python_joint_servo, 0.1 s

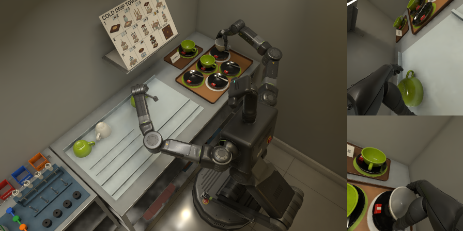R joints 123 70 -101 61 -96 64 -162, 591 -616 117, 1 4 -100, 91 -42 -1, 95, tips 15 -7 125, 21 106 124, 4 100 127, -13 100 122, -28 99 105. L joints 100 27 -75 64 89 -62 -38, 705 112 78, 26 11 -96, -38 92 0, 96, tips 16 22 117, 21 -115 119, 4 -116 119, -12 -117 116, -28 -112 97. Torso joints 153. Base. Camera -79 754 1284, 37 -45 -81, -77 -64 0
right.servo_j([2.139, 1.220, -1.769, 1.072, -1.683, 1.125, -2.832])
right.gripper.move(0.095)
right.move_thumb(0.015, -0.007, 0.125)
right.move_index(0.021, 0.106, 0.124)
right.move_middle(0.004, 0.100, 0.127)
right.move_ring(-0.013, 0.100, 0.122)
right.move_little(-0.028, 0.099, 0.105)
left.servo_j([1.740, 0.464, -1.301, 1.113, 1.557, -1.089, -0.668])
left.gripper.move(0.096)
left.move_thumb(0.016, 0.022, 0.117)
left.move_index(0.021, -0.115, 0.119)
left.move_middle(0.004, -0.116, 0.119)
left.move_ring(-0.012, -0.117, 0.116)
left.move_little(-0.028, -0.112, 0.097)
torso.move(0.153)
base.move(0.000, 0.000, 0.000)

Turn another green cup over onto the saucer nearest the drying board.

right.servo_j([2.085, 1.233, -1.768, 1.077, -1.662, 1.073, -2.817])
right.gripper.move(0.079)
right.move_thumb(0.015, 0.014, 0.128)
right.move_index(0.019, 0.090, 0.128)
right.move_middle(0.004, 0.095, 0.126)
right.move_ring(-0.013, 0.099, 0.122)
right.move_little(-0.028, 0.100, 0.105)
left.servo_j([1.707, 0.392, -1.286, 0.956, 1.562, -1.055, -0.780])
left.move_thumb(0.016, 0.021, 0.118)
left.move_index(0.021, -0.113, 0.120)
left.move_middle(0.004, -0.115, 0.120)
left.move_ring(-0.012, -0.115, 0.117)
left.move_little(-0.028, -0.108, 0.099)
